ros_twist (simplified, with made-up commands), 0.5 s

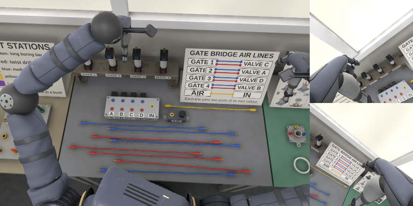R 446 -396 563, 0 0 -100, 100 0 0, 96, tips 15 -12 123, 21 106 124, 4 104 125, -13 106 122, -28 104 102. L 571 70 535, 0 0 -100, -100 0 0, 72, tips 15 12 123, 15 -105 124, 6 -44 75, -10 -40 66, -21 -39 60. Base. Camera 82 -48 1191, 40 2 -92, 5 -100 0

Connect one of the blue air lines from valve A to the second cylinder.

right_twist: {linear: {x: 0.000, y: 0.000, z: 0.000}, angular: {x: 0.00, y: 0.00, z: 0.00}}
right_gripper: {position: 0.072}
right_thumb: {thumb_x: 0.000, thumb_y: 0.000, thumb_z: 0.000}
right_index: {index_x: -0.010, index_y: 0.000, index_z: 0.000}
right_middle: {middle_x: 0.005, middle_y: -0.105, middle_z: -0.094}
right_ring: {ring_x: 0.006, ring_y: -0.128, ring_z: -0.106}
right_little: {little_x: 0.015, little_y: -0.132, little_z: -0.079}
left_twist: {linear: {x: 0.000, y: 0.000, z: 0.000}, angular: {x: 0.00, y: 0.00, z: 0.00}}
left_gripper: {position: 0.072}
left_thumb: {thumb_x: 0.000, thumb_y: 0.000, thumb_z: 0.000}
left_index: {index_x: 0.000, index_y: 0.000, index_z: 0.000}
left_middle: {middle_x: 0.000, middle_y: 0.000, middle_z: 0.000}
left_ring: {ring_x: 0.000, ring_y: 0.000, ring_z: 0.000}
left_little: {little_x: 0.000, little_y: 0.000, little_z: 0.000}
cmd_vel: {linear: {x: 0.000, y: 0.000}, angular: {z: 0.000}}
